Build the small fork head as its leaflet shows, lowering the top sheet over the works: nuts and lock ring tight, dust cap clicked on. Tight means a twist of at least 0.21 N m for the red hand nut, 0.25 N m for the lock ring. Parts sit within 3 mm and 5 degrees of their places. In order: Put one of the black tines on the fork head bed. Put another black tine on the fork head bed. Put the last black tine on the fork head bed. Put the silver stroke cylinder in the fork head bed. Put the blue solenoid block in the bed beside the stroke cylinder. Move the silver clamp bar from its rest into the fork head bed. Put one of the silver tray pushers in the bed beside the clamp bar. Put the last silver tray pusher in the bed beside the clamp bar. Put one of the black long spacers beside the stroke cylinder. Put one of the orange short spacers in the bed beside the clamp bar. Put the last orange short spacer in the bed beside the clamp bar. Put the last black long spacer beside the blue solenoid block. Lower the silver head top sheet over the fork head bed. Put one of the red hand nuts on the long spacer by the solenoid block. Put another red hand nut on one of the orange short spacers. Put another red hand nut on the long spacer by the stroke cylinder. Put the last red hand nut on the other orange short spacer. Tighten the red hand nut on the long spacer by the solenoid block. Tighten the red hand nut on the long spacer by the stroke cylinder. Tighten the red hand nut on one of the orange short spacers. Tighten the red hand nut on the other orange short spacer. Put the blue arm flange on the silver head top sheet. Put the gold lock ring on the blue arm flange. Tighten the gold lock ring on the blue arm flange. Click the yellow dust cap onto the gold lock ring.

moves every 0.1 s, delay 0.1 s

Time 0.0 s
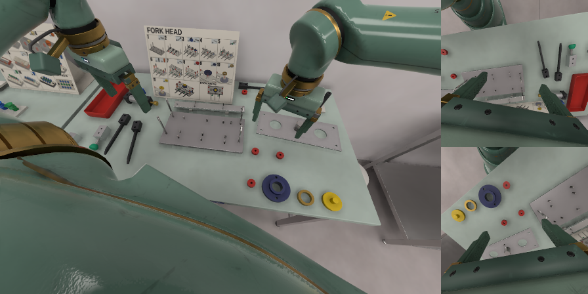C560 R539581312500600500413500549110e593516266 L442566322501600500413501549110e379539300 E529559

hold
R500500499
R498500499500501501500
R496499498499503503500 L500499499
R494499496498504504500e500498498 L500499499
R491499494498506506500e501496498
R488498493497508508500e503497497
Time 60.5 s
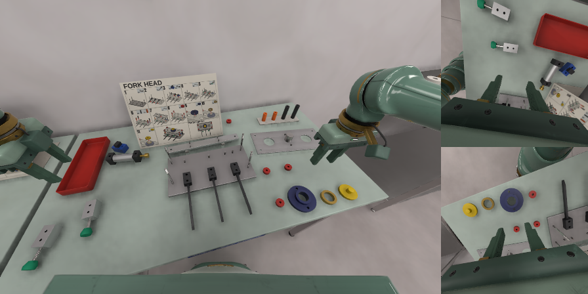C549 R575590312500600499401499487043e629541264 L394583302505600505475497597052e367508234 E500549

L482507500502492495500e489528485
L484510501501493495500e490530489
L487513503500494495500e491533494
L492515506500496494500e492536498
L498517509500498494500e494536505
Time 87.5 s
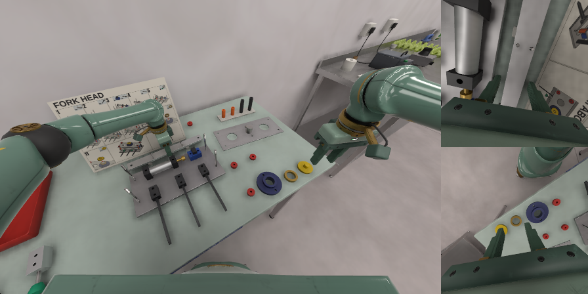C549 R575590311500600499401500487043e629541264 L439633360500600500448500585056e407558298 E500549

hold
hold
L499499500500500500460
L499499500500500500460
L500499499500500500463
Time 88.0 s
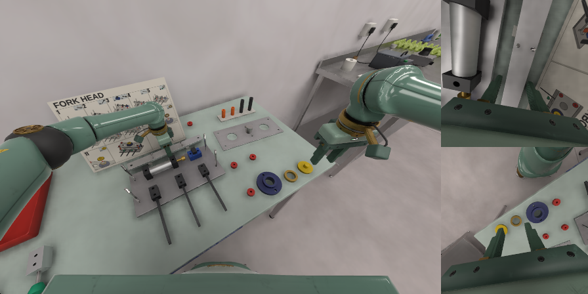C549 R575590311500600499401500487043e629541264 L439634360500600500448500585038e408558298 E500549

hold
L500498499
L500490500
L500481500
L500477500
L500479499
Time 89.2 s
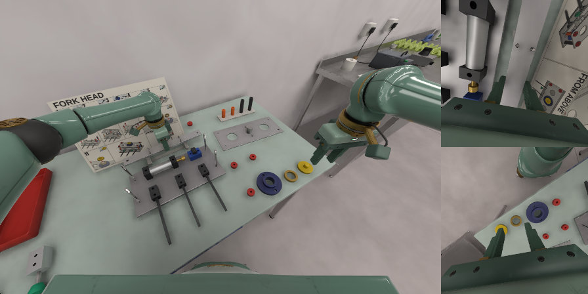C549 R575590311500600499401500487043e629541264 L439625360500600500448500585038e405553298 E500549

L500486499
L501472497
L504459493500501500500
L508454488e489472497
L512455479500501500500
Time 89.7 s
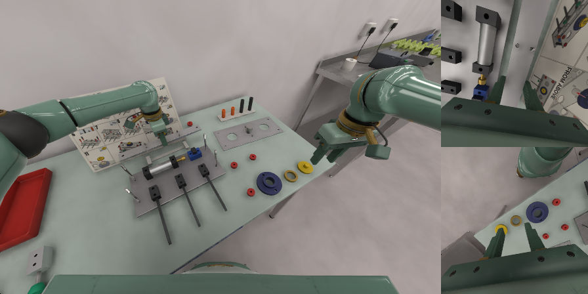C549 R575590311500600499401500487043e629541264 L441611358500600500448500586038e401545297 E500549

L517461471
L521473463499502500500
L524483458
L526492456
L527498455499501500500
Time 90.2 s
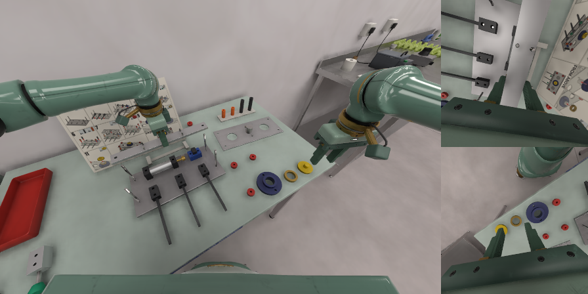C549 R575590312500600499401500487043e629541264 L451598339499600500450499586038e395536294 E500549

L526503456
L523506459499502500500
L517509469
L511511480
L506507490
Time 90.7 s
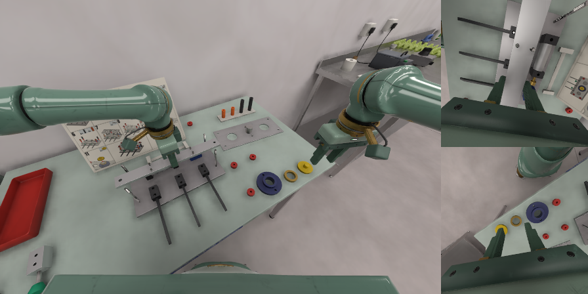C549 R575590312500600499401500487043e629541265 L461603321499600500451500587038e395537294 E500549

hold
hold
hold
L498503499
L497507498500500499500
L498508498
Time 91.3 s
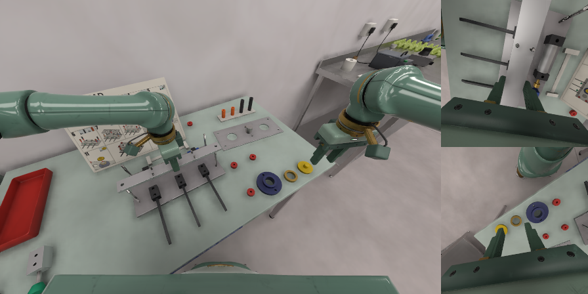C549 R575590312500600499401500487043e629541264 L461605320499600499452500588038e395537294 E500549

L500506499
L500506500
L500506499
hold
hold
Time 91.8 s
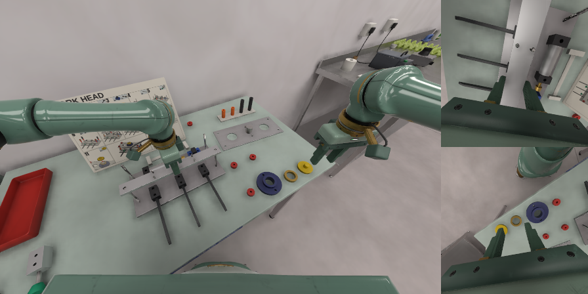C549 R575590312500600499401500487043e629541264 L461609320500600499452501587038e395541294 E500549

hold
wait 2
L500509500
L500520499
L500527499
L500527499
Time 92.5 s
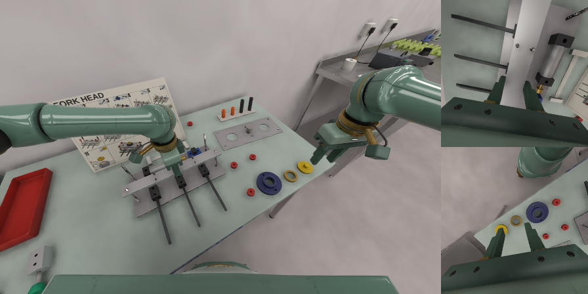C549 R575590312500600499401500487043e629541264 L461615320500600500452501587038e395545294 E500549

L500528499
L500526499
L500519498
L500512499
L500505499
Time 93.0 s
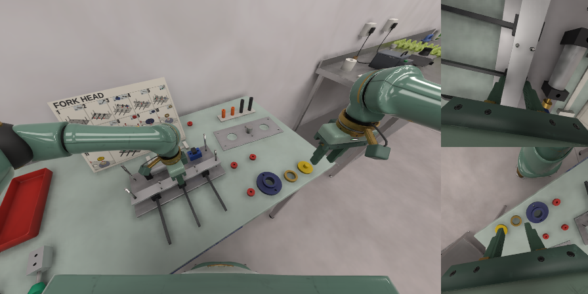C549 R575590312500600499401500487043e629541264 L461628320500600499451501587038e397553294 E500549

hold
hold
L500502499501500499514
L500502499501500499513
hold
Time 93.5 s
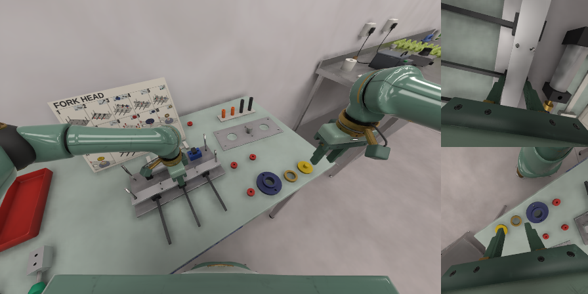C549 R575590312500600500401500487043e629541265 L461629320500600500451500587051e397553294 E500549

L499501500500500500500
L499499500
L499487500
L500471500
L500457500
L500452499
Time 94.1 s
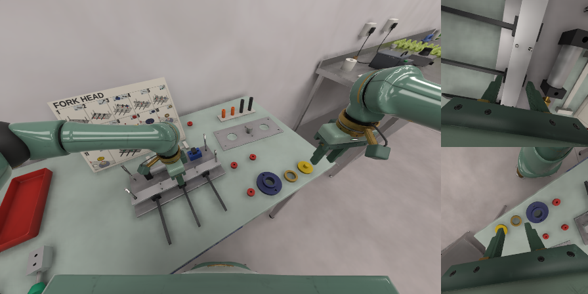C549 R575590312500600499401500487043e629541264 L461621320500600500451500587051e396547294 E500549

L500459500
L500471500
L500484500
hold
hold
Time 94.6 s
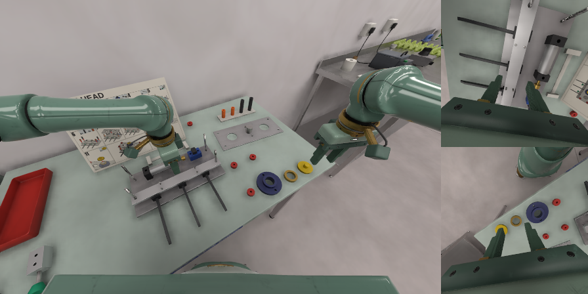C549 R575590312500600499401500487043e629541265 L461605320500600500451500587051e395538294 E500549

hold
B500498503
B499493513
B497485527
B496477542
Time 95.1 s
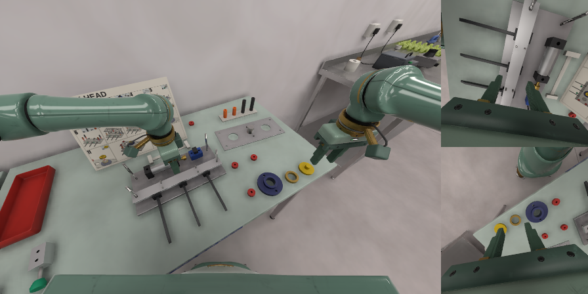C549 R575590311500600499401500487043e630541264 L461605320500600500451500587051e395538294 E500549

B495471554
B495465564
B494462570
B494459574
B494459574
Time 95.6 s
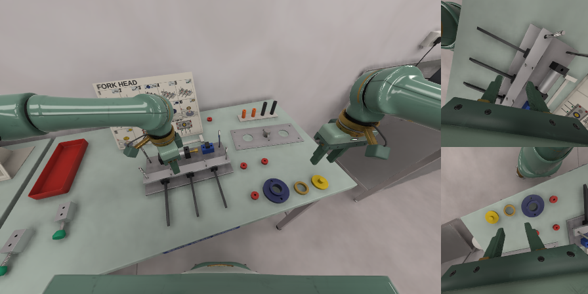C549 R575590312500600499401500487043e629541265 L461605320500600500451500587051e395538294 E500549

B495461572
B495465565
B495470555
B496476543
B497484529
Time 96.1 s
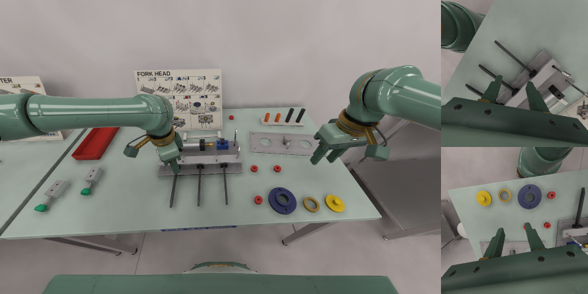C549 R575590312500600499401500487043e629541265 L461605320500600500451500587051e394538294 E500549

B499493514
hold
hold
hold
hold
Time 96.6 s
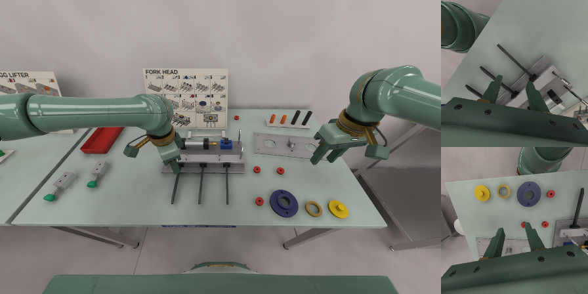C549 R575590311500600499401500487043e630541264 L461605320500600500451500587051e395538294 E500549

L486501499500497500504
L469504500500493500500
L455506499500490500500
L448506499500489500500
L445506499500488500500
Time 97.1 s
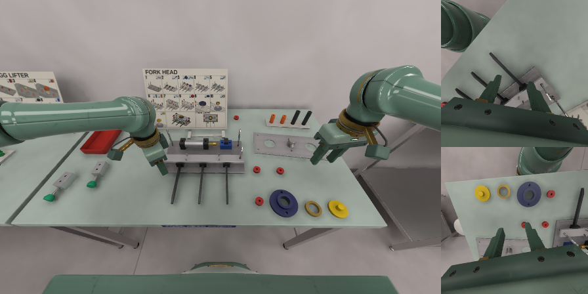C549 R575590312500600500401500487043e630541264 L444607320500600500441500580055e383540284 E500549

L444507499500488501500
L444507499500488501503
L445507499500488501500
L445507500500488500494
L445507500500488500500
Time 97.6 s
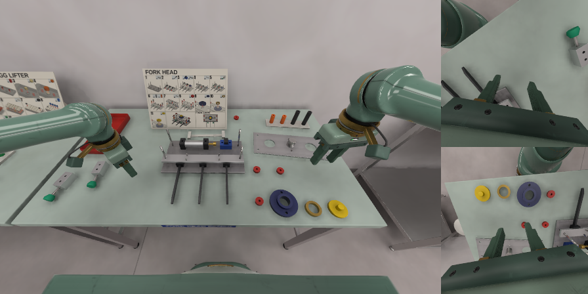C549 R575590312500600500401499487043e629541264 L415611321501600500424501565053e370542265 E500549

L445507499500488501500
L444507499500488501500
L444506499500488501500
L445506500500487501500
L446507499500487501500
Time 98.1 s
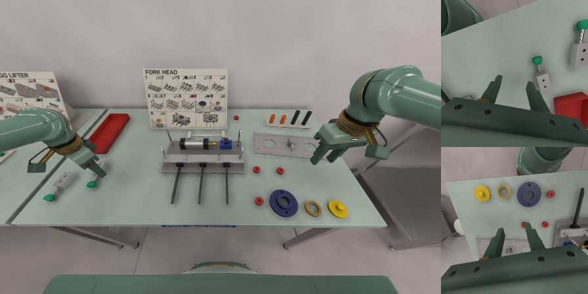C549 R575590312500600500401500487043e629541265 L385615321500600500411500546052e365542254 E500549

L445507499500488501500
L445506499500488501500
L446506500501488500500
L447508500501488500500
L450509500500489501500e503502511
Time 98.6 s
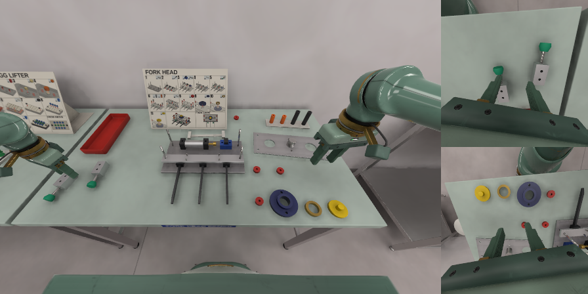C549 R575590312500600500401500487043e629541264 L359618321501600500404501527052e364543251 E500549

L462511500500492501500e504502512
L475510501501496501500
L489507500
L497502501
L500500501500500501500
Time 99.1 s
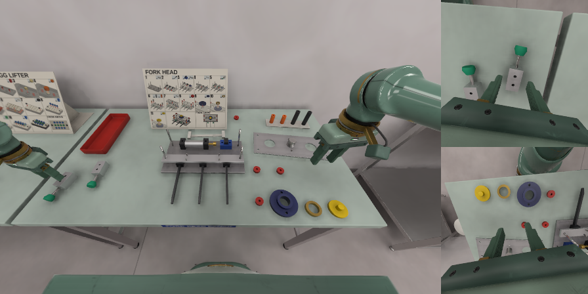C549 R575590312500600500401500487043e629541265 L344623321500600500402500518052e366545256 E500549

hold
L501501500
L501509502500499500500
L501519504500498500500
L500524503
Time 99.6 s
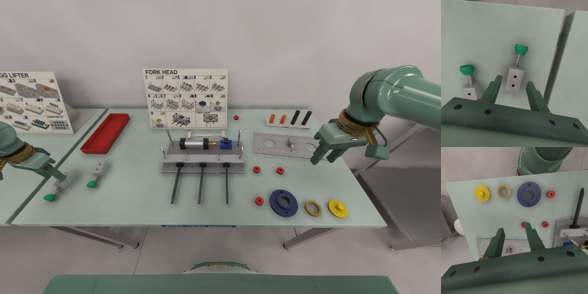C549 R575590312500600500401500487043e629541265 L344627322500600500401500516052e367547258 E500549

L500523501
L500518500
L500512500
L500506500
hold
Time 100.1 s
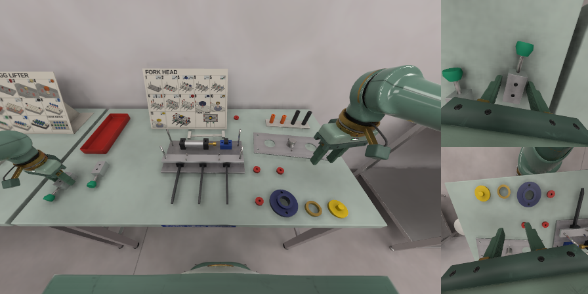C549 R575590312500600500401500487043e629541264 L344636323500600500401500516052e369550262 E500549

hold
L500499499500499500460
L500499499500499500460
L500500500500500500467
hold
L500498500
L500488500
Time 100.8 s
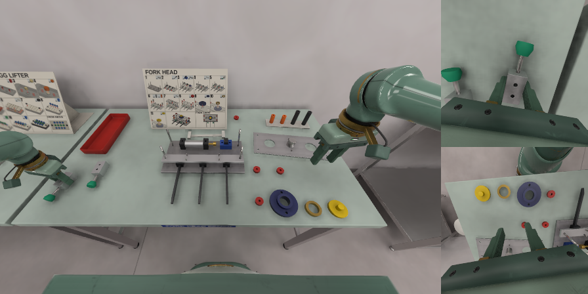C549 R575590312500600500401500487043e629541265 L344636323500600500401500516034e369550262 E500549

L500477500
L501472499
L500474499
L500484500
hold
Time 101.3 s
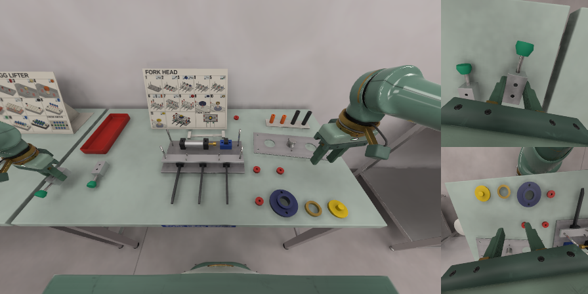C549 R575590312500600500401500487043e629541265 L344625323500600500401500516034e366546258 E500549

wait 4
L500499499
hold
hold
hold
L510489499
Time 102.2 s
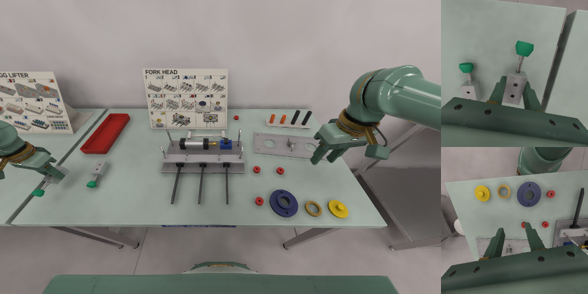C549 R575590312500600499401500487043e630541264 L344625322500600500401500516034e367546258 E500549

L521480498500499500500
L536480498500498500500
L548486498500498500500
L554492498
L556496498499498500500
